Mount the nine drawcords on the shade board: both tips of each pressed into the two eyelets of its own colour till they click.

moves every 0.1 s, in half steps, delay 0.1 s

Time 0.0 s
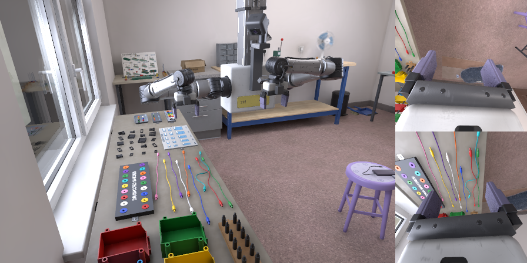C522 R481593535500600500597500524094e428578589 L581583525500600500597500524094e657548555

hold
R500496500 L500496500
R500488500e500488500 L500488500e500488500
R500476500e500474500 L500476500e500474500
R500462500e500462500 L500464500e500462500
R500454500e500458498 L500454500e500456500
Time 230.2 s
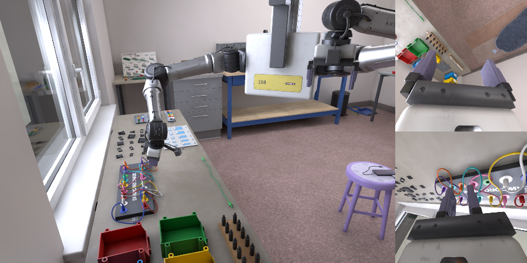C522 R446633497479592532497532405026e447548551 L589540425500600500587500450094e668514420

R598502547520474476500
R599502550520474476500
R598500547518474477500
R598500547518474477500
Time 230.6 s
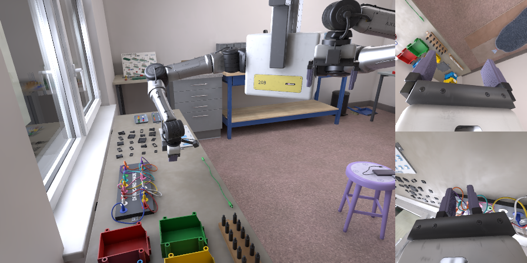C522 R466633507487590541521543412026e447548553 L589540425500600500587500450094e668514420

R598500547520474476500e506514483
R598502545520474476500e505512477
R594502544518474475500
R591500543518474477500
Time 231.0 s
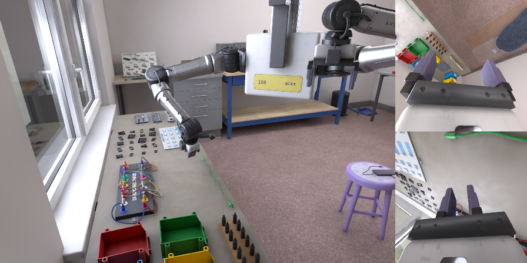C522 R486633516493586551544548424026e448551550 L589540425500600500587500450094e668514420

R577500538519474478500
R563500529519474478500
R543500520520476476500
R527500515520474476500
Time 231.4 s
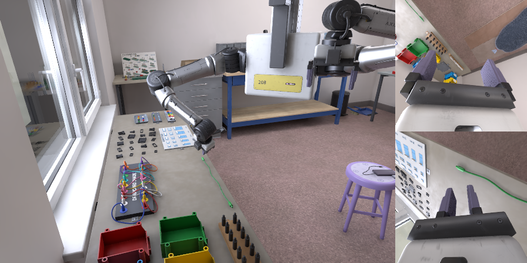C522 R501633523495579561564549441026e450556544 L589540425500600500587500450094e668514420

R515500507518474477500
R506500501518474477500
R500500498518474477500
R498500500519474478500
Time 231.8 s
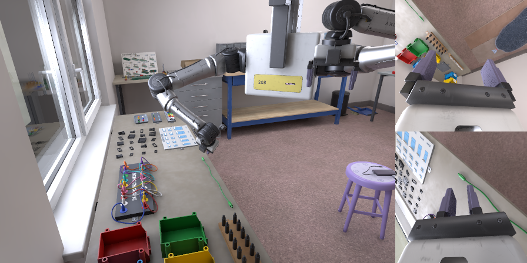C522 R503633525496572570581543461026e452558539 L589540425500600500587500450094e668514420

R500500500519474478500
R500500500518474477500e512506474
R500500500518474477500
R500500500518474477500
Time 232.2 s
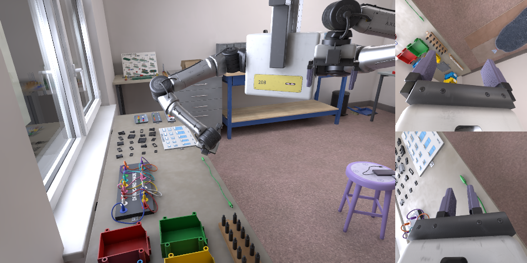C522 R503633525493563577593532482026e454560535 L589540425500600500587500450094e668514420

R500502500519474478500
R500502500519474478500
R500510500518474477500
R500522500518474477500
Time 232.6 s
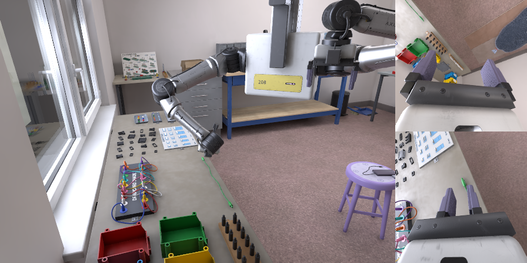C522 R503634525487553584598518503026e457562530 L589540425500600500587500450094e668514420

R500542500518472477500
R502552500518474477500
R502538500511484486500
hold
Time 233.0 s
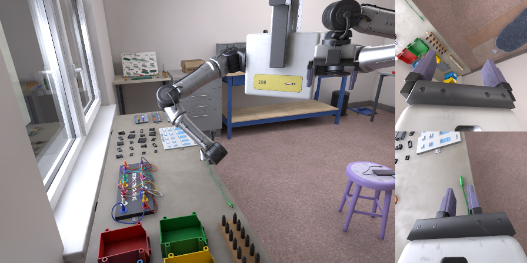C522 R504642525480545587597500522026e462569525 L589540425500600500587500450094e668514420

hold
hold
R488510536
R478522571e478500544
